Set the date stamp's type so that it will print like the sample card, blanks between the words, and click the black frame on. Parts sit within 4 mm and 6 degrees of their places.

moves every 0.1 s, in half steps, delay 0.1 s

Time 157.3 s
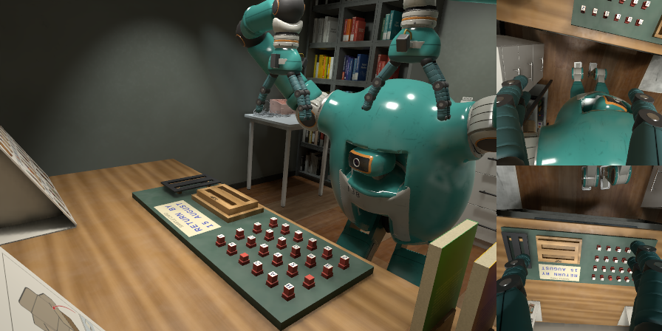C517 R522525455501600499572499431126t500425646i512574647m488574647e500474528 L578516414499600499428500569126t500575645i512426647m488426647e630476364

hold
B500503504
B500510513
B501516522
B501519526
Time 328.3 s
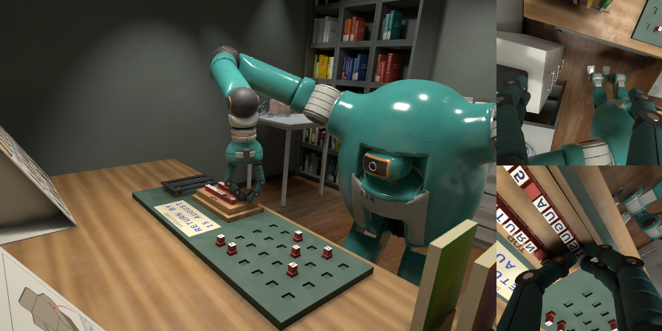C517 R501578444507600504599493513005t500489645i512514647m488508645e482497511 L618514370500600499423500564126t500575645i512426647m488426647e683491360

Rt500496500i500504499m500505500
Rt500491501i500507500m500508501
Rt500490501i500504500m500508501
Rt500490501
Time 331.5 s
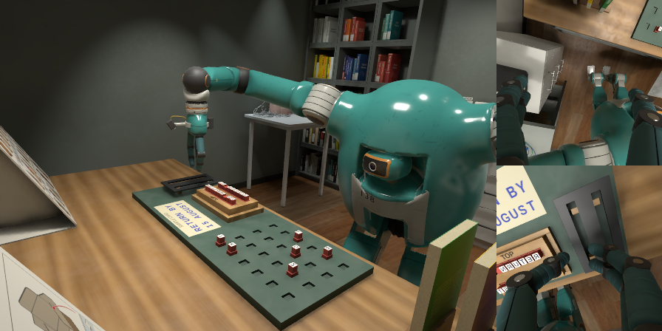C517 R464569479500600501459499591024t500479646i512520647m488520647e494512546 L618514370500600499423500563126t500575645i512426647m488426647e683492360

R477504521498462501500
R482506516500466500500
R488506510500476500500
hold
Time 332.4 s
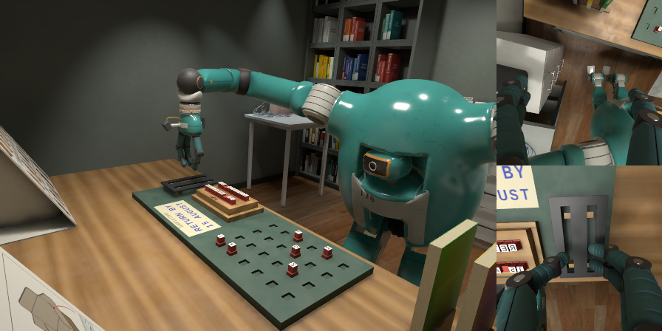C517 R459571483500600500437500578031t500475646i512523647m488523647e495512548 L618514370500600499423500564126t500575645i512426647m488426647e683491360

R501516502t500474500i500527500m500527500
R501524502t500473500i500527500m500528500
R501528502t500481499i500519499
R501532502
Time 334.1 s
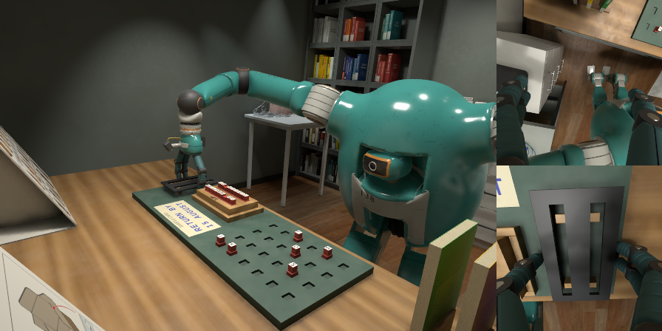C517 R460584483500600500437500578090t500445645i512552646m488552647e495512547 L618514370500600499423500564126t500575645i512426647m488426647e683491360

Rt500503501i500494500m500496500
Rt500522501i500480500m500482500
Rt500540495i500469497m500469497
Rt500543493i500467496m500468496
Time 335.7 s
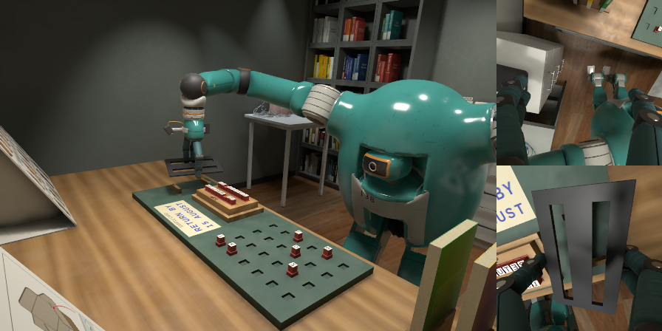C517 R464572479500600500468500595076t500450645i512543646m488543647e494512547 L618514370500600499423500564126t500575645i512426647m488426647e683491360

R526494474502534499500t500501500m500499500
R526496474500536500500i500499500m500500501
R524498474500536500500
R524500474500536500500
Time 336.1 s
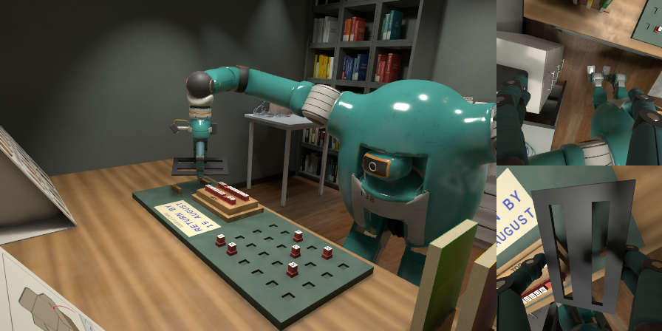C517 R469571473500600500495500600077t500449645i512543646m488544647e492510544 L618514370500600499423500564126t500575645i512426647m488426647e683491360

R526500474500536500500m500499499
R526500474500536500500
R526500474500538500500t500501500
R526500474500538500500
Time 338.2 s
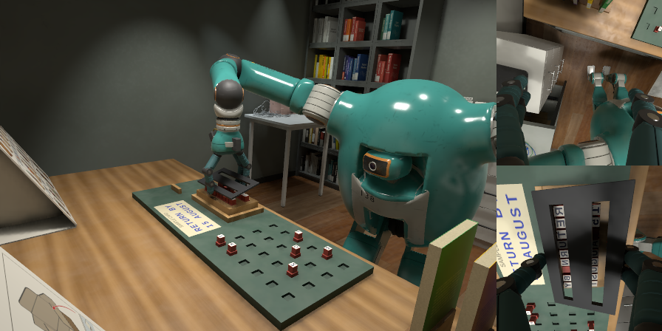C517 R489575453500600500578500563077t500449645i512543646m488543646e485502526 L618514370500600499423500564126t500575645i512426647m488426647e683491360

R498490501
R497484503
R492482509
R485484515500496500500
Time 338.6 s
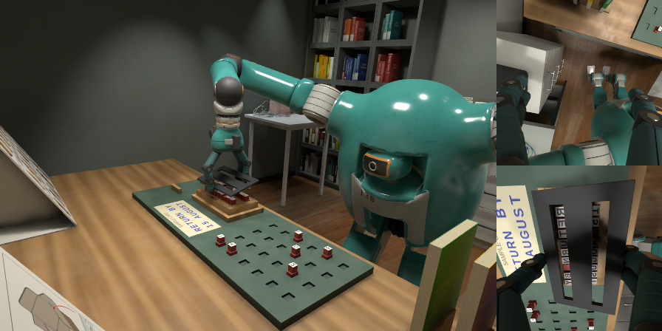C517 R488572453500600500578500563077t500449645i512543646m488543646e485502528 L618514370500600499423500564126t500575645i512426647m488426647e683491360

R481488520500488500500
R479494523500482500500
R477496523500478500500
R477498523500474500500
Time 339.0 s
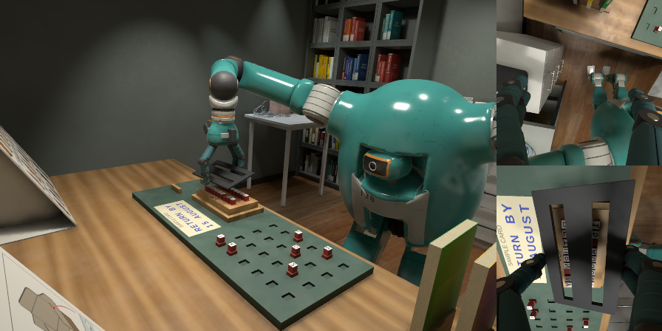C517 R484570458500600500571500571077t500449645i512543646m488543646e487504533 L618514370500600499423500564126t500575645i512426647m488426647e683491360

R477500521500472500500
R477500523500470500500
R477498523502468499500
R477500523502468499500
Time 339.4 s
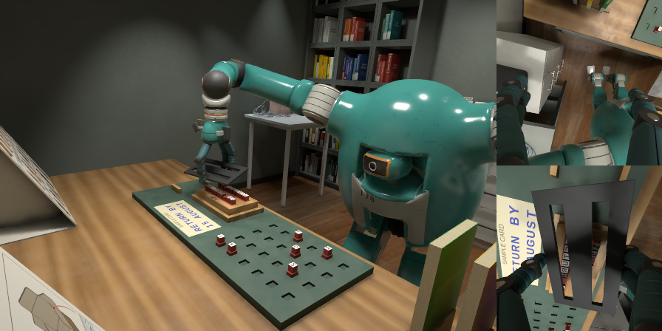C517 R479570463500600500554500584077t500449645i512543646m488543646e489506537 L618514370500600499423500564126t500575645i512426647m488426647e683491360

R477500521500468500500
R477500523500466500500
R477500523500464500500
R477500523500464500500e507514519
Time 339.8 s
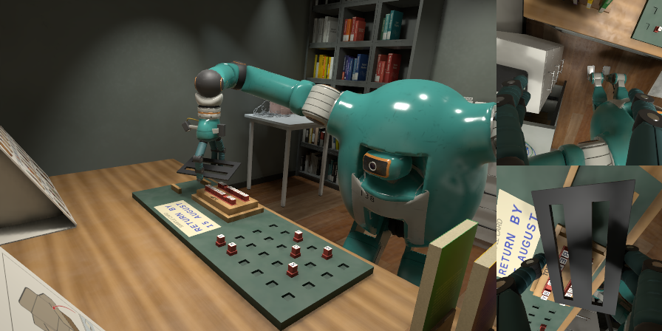C517 R474570468501600500531500595077t500449645i512543646m488543646e491508541 L618514370500600499423500564126t500575645i512426647m488426647e683491360

R477500523500462500500e507516517
R477498521500462500500
R477500523500464500500
R477500523500464500500
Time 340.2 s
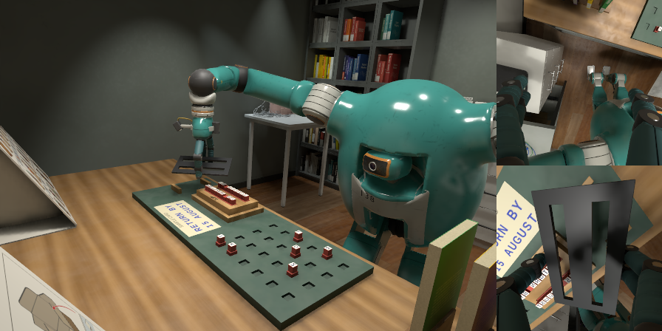C517 R469570473500600500503500600077t500449645i512543646m488543646e492510544 L618514370500600499423500564126t500575645i512426647m488426647e683491360

R477500523500464500500
R477502521500466500500
R477504523500466500500
R479508523500466500500
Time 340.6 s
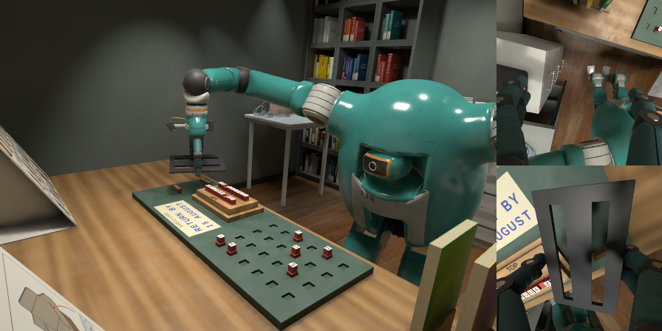C517 R464570478501600500476500597077t500449645i512543646m488543646e494512547 L618514370500600499423500564126t500575645i512426647m488426647e683491360

R481514520501468502500
R484518515500470500500
R487524512500472500500e501512504
R492528509500474500500e501510504
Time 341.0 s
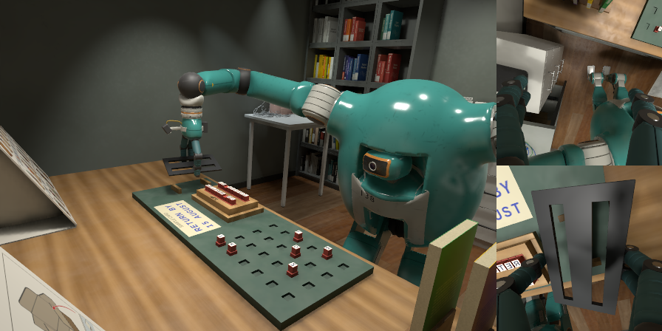C517 R460574483500600500453500589077t500449645i512543646m488543646e495513548 L618514370500600499423500564126t500575645i512426647m488426647e683491360

R497530503498476501500
R498532501500478500500
R500530500500486500500
R500526500500494500500
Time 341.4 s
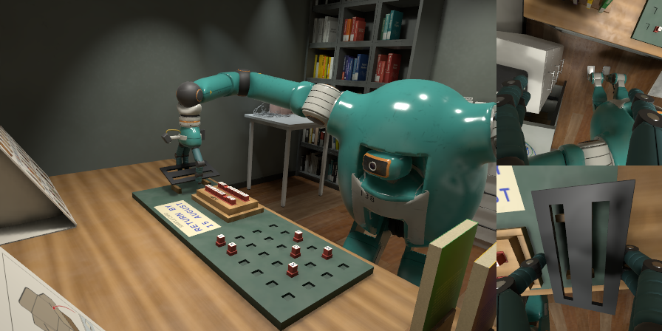C517 R459581484500600500439500579077t500449645i512543646m488543646e495513548 L618514370500600499423500564126t500575645i512426647m488426647e683491360

R500520500
R500516500
R500510500
hold
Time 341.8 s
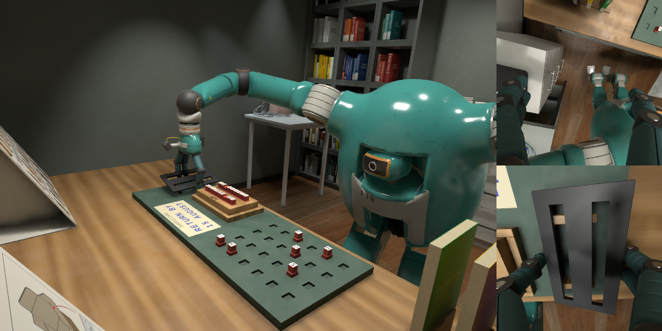C517 R459585484500600500438500578077t500449645i512543646m488543646e494513547 L618514370500600499423500564126t500575645i512426647m488426647e683491360

hold
R500500500
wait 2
Rt500501500i500499500
Rt500501500i500500501
Rt500498500i500502500m500502500
Rt500497500i500503500m500503500
Rt500495500i500504500m500505500
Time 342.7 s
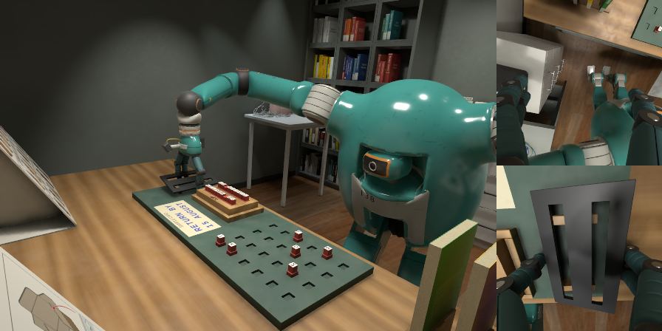C517 R459585483500600500438500578080t500447645i512545647m488545646e494513547 L618514370500600499423500564126t500575645i512426647m488426647e683491360

Rt500493500i500510500m500510500
Rt500487500i500517500m500517500
Rt500490500i500516500m500516500
Rt500495500m500510500
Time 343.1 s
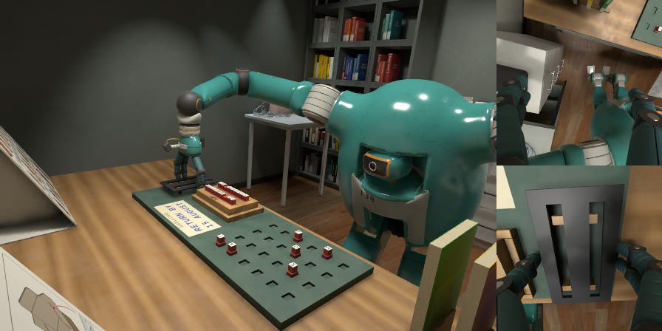C517 R459585483500600500438500578107t500435645i512560647m488560647e494513547 L618514370500600499423500564126t500575645i512426647m488426647e683491360

hold
hold
hold
hold
hold
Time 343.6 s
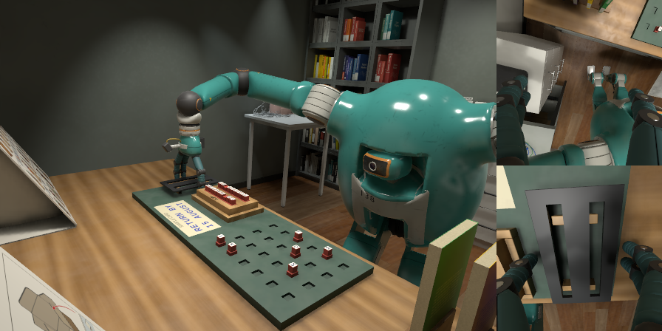C517 R459585483500600500438500578111t500435645i512564647m488564647e494513547 L618514370500600499423500564126t500575645i512426647m488426647e683491360

hold
hold
R500494500
R500490500500498500500
R500492500
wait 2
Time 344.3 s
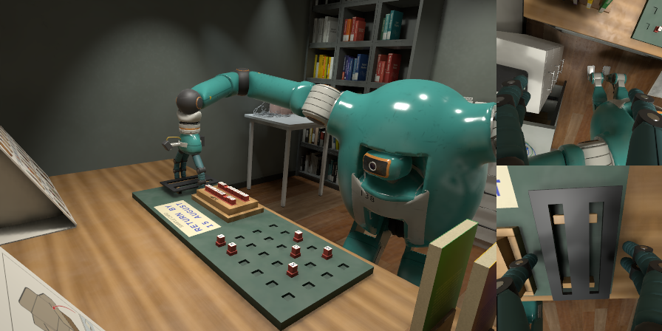C517 R459584484500600500437500578111t500435645i512564647m488564647e495513548 L618514370500600499423500564126t500575645i512426647m488426647e683491360

hold
Rt500511500i500492500m500491500
Rt500514500i500489500m500488500
Ri500489500m500488500
Ri500496500m500495500
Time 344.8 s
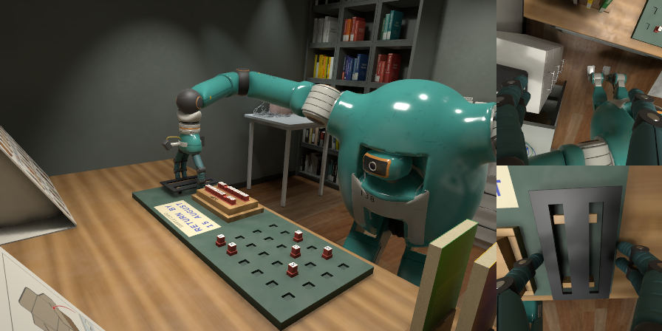C517 R459584483500600500437500578090t500447646i512554647m488554647e495513548 L618514370500600499423500564126t500575645i512426647m488426647e683491360

Rt500497500i500496500m500499500
Rt500496500i500498500m500497500
Rt500503501i500493500m500492500
Rt500513501i500486500m500484500
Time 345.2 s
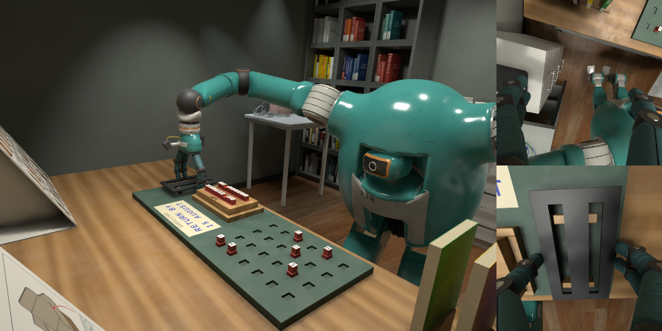C517 R459584484500600500437500578090t500444646i512552647m488551646e495513548 L618514370500600499423500564126t500575645i512426647m488426647e683491360

R500498500t500517500i500485500m500485500
R500496500t500518500i500486500m500485500
R500490500500502500500
R500484500500504500500
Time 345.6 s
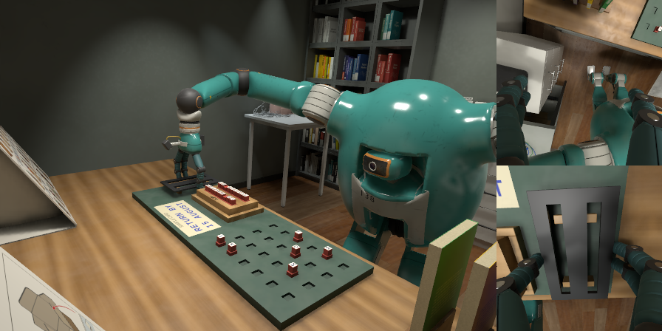C517 R459583484500600500437500578086t500445646i512549647m488549647e495513548 L618514370500600499423500564126t500575645i512426647m488426647e683491360

R500478500500510500500t500516500i500488500m500487500
R502472499500518500500t500514500i500490500m500488500
R505468496500524500500t500511500i500491500m500490500
R510468491500526500500t500509500i500493500m500491500
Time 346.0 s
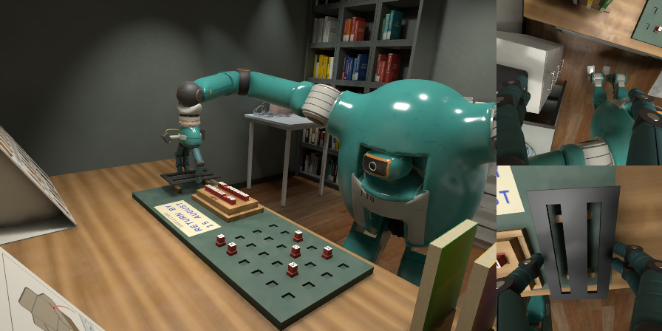C517 R460577483500600500448500585087t500445646i512549647m488549647e495513548 L618514370500600499423500564126t500575645i512426647m488426647e683491360

R515472485500528500500t500508500i500494500m500493500
R519480480500530500500t500507501i500495500
R523488477500530500500m500494500
R524492476502532499500t500507501i500496500m500495500
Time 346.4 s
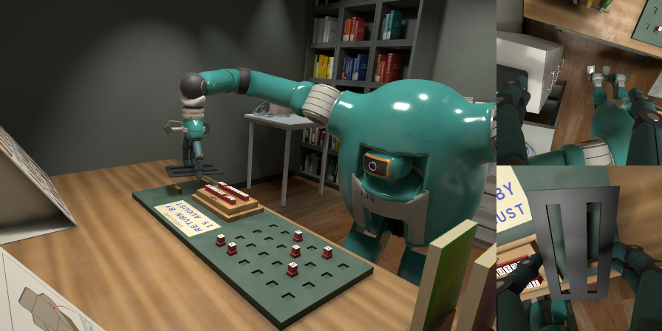C517 R463572479500600500468500595088t500444646i512549647m488549647e494511547 L618514370500600499423500564126t500575645i512426647m488426647e683491360

R524496474502534499500
R526498474500536500500t500509500i500495500m500494500
R526498474498536501500t500510500i500494500m500493500
R526500474500536500500m500492500
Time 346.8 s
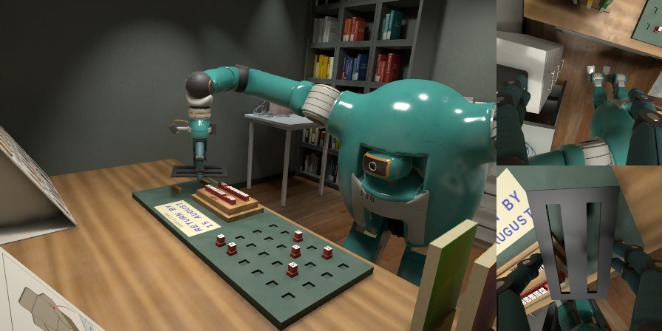C517 R469572473500600500494500600087t500444645i512549647m488549647e492509544 L618514370500600499423500564126t500575645i512426647m488426647e683491360

R526500474500536500500i500493500
R526500474500536500500
R524500476500538500500t500509501i500494500m500493500
R526500474500538500500t500508501
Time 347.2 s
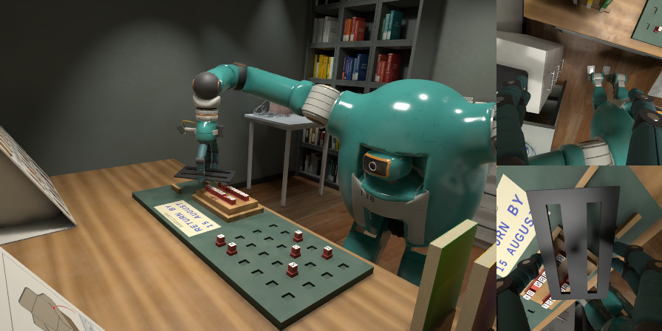C517 R474572468500600500522500598087t500444645i512549647m488549647e490507540 L618514370500600499423500564126t500575645i512426647m488426647e683491360

R526498474500536500500
R526500474500536500500
R524500476500534500500t500509501
R524500474500532500500
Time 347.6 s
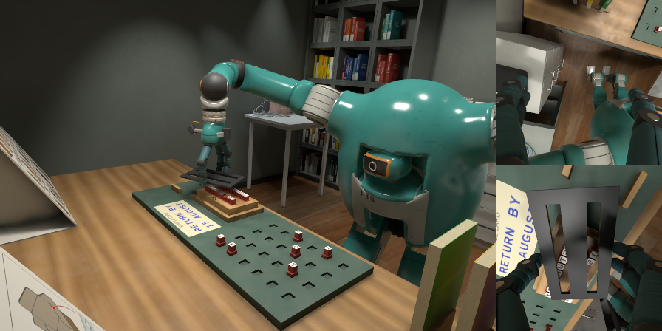C517 R480572462500600500547499588088t500444646i512549647m488549647e488505535 L618514370500600499423500564126t500575645i512426647m488426647e683491360

R526500474498532501500
R526502474498532501500t500510500i500493500m500492500
R524504476500530500500
R523506477500526500500e494484473
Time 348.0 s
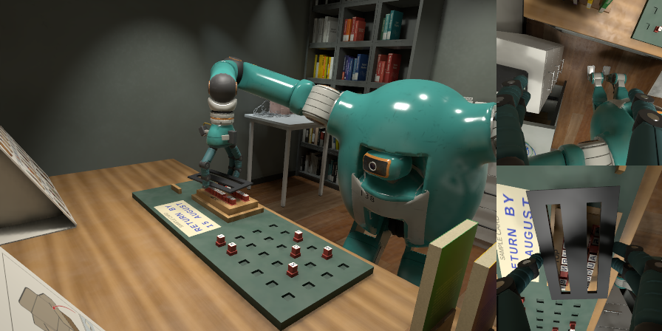C517 R486572456500600500567500574087t500444645i512549647m488549647e486504530 L618514370500600499423500564126t500575645i512426647m488426647e683491360

R518508482500524500500
R511510488500520500500
R507514494500514500500t500508501i500494500m500493500
R501510498i500495500
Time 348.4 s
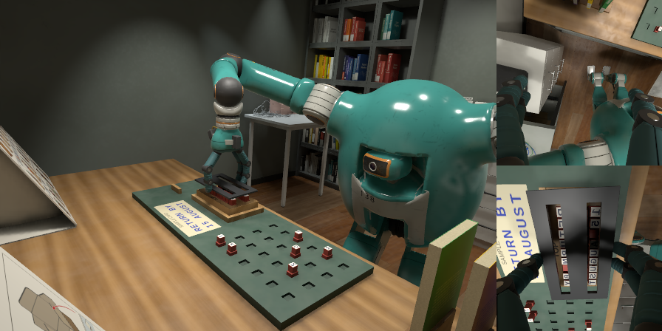C517 R488575453500600500577500564087t500444645i512549647m488549647e485502526 L618514370500600499423500564126t500575645i512426647m488426647e683491360

Rt500507501m500494500
hold
R500500500t500509501i500494500m500493500
Rt500510501
Rm500492500
R502500501500502500500i500493500
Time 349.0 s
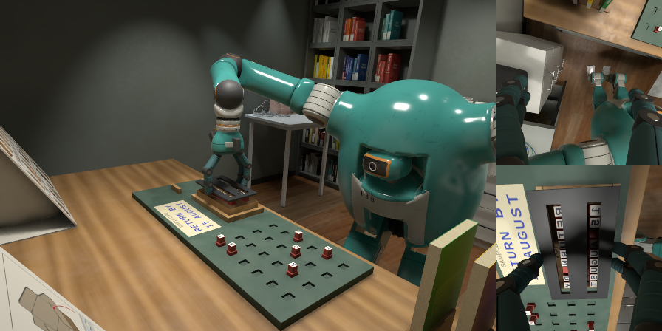C517 R488575453500600500577500563087t500444646i512549647m488549647e485502526 L618514370500600499423500564126t500575645i512426647m488426647e683491360

R505504503
R505506503
R503508503
R501512502
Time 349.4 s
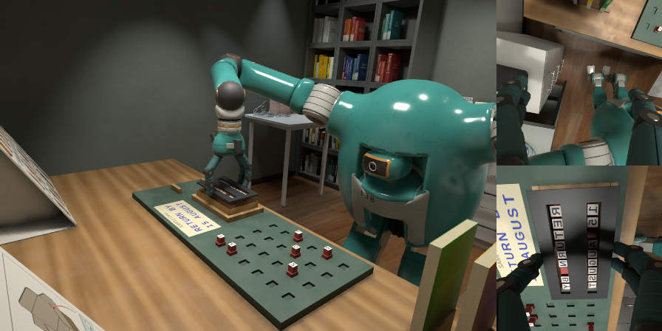C517 R489576453500600500578500563087t500444646i512549647m488549647e485502526 L618514370500600499423500564126t500575645i512426647m488426647e683491360

R500514500
R500514500
R500512500
R500508500
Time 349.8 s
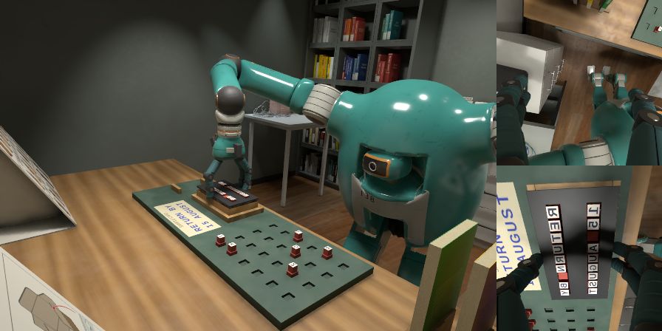C517 R489580453500600500578500563087t500444646i512549647m488549647e484502526 L618514370500600499423500564126t500575645i512426647m488426647e683491360

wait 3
Rt500504500i500497500m500496500
Rt500501500i500500501m500500501
Rt500498500i500502500m500502500
Rt500497500i500503500m500503500
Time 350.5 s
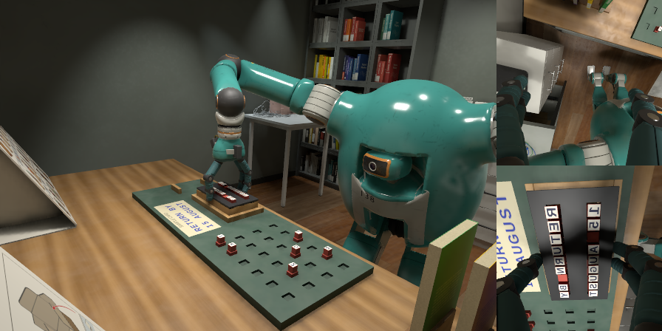C517 R489580453500600500578500563089t500443645i512550647m488550647e484502526 L618514370500600499423500564126t500575645i512426647m488426647e683491360

Rt500496500i500504500m500504500
Rt500495500i500507500m500508500
Rt500498500
Rt500501500
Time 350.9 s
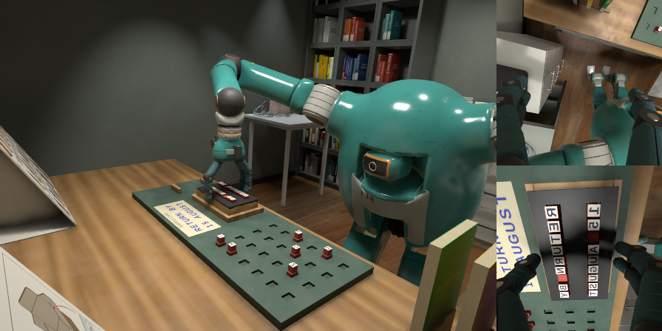C517 R489580453500600500578500563101t500438646i512556647m488557647e484502526 L618514370500600499423500564126t500575645i512426647m488426647e683491360

hold
hold
R498496499
R497486497
R497480497
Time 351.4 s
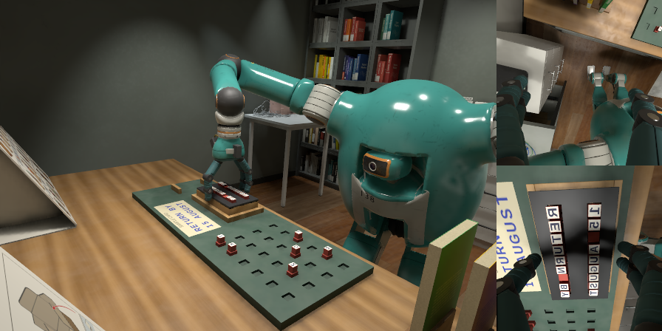C517 R489579453500600500578500563100t500440646i512558647m488558647e484502526 L618514370500600499423500564126t500575645i512426647m488426647e683491360

R498482499
R498490501
R500496500
hold
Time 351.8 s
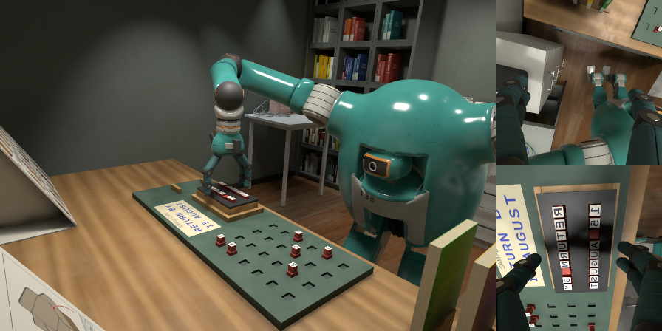C517 R489576453500600500578500563100t500440646i512558647m488558647e485502526 L618514370500600499423500564126t500575645i512426647m488426647e683491360

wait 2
Rt500510500i500493500m500492500
Rt500514500i500489500m500489500
Ri500489500m500489500
Ri500489500m500489500
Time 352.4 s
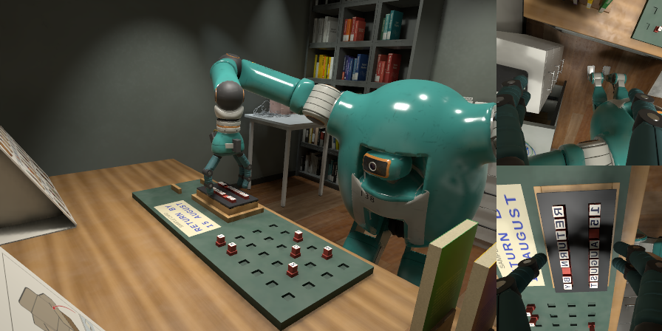C517 R489576453500600500578500563080t500452646i512549647m488549647e485502526 L618514370500600499423500564126t500575645i512426647m488426647e683491360

Rt500503500i500496500m500495500
Rt500503500i500496500m500495500
Rt500498500i500497499m500496499
Rt500513499i500484498m500485498
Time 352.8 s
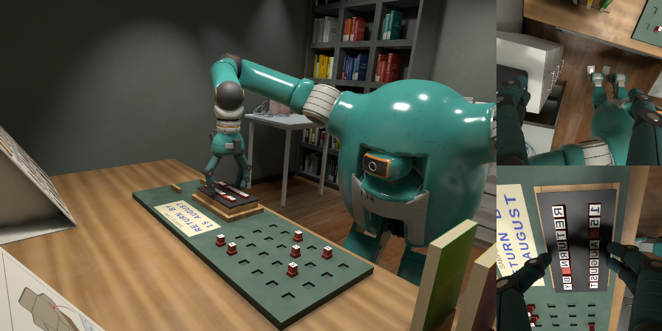C517 R489576453500600500578500563071t500455646i512543647m488542647e485502526 L618514370500600499423500564126t500575645i512426647m488426647e683491360

Rt500503500i500499500m500499500
Rt500514498i500492499m500492499
R500502500501500498500t500496500i500507501m500506501
R500506500503500495500i500505500
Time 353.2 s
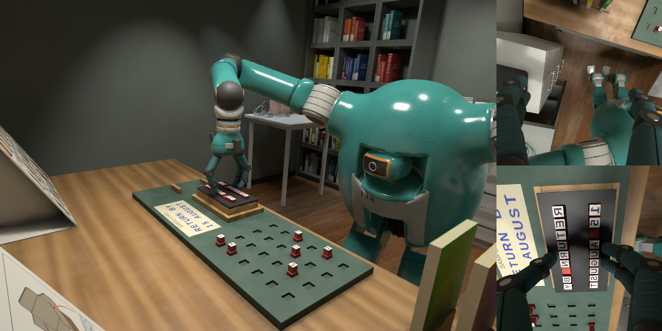C517 R489576453501600500578499563054t500464645i512536646m488535646e485502526 L618514370500600499423500564126t500575645i512426647m488426647e683491360

R498510501505500495500
R500514500m500503500
R500516500
R500520500
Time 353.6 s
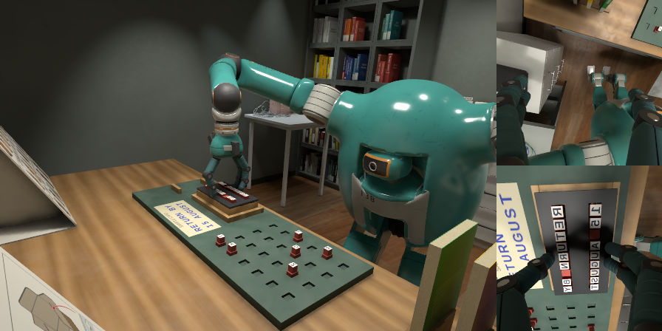C517 R488577453502600501578497563065t500459645i512541646m488541646e484502524 L618514370500600499423500564126t500575645i512426647m488426647e683491360

R501524502
R501526502t500497501
R501526504t500496502
R501528502
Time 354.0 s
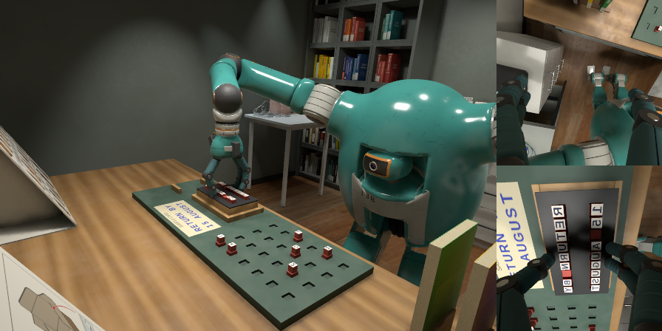C517 R488578453501600501578499563065t500459644i512542646m488542646e484502525 L619514370500600499423500564126t500575645i512426647m488426647e683491360

Rt500495502i500500501m500500501
hold
R501524504t500494502
R501514504
R501504502503500497500t500494502i500500501
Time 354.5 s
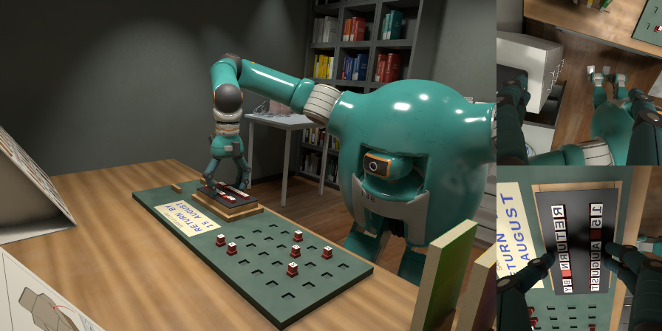C517 R489577453501600501578499562065t500459645i512541647m488541647e484502525 L618514370500600499423500563126t500575645i512426647m488426647e683491360

R501494502500500500500t500494501
R500490500499500502500i500500499
R500492500t500501499i500500499
Rt500503499
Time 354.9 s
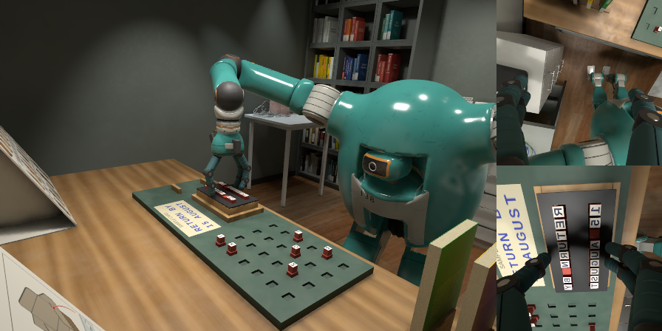C517 R489576453500600500578500562071t500454646i512541647m488542647e485502526 L618514370500600499423500563126t500575645i512426647m488426647e683491360

Rt500504499
hold
Rt500491500i500510500m500510500
Rt500483500i500517500m500517500
hold
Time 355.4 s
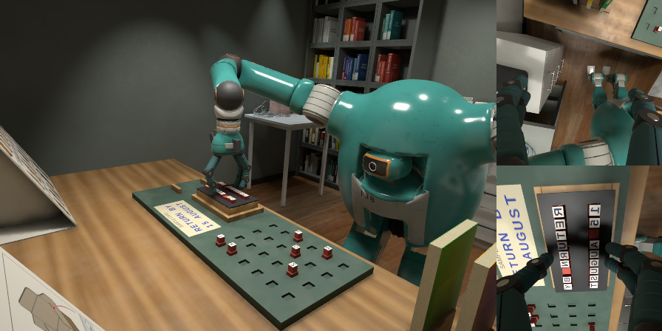C517 R489576453500600500578500562076t500453646i512546647m488546647e485502526 L618514370500600499423500564126t500575645i512426647m488426647e683491360

hold
hold
hold
hold
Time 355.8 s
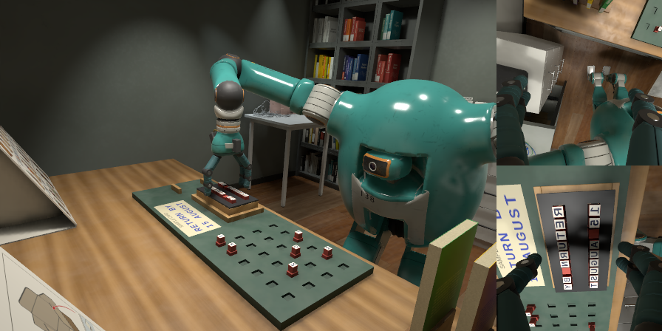C517 R489576453500600500578500562100t500441646i512558646m488558647e485502526 L618514370500600499423500564126t500575645i512426647m488426647e683491360

hold
R500506500
R500516500
R500520500
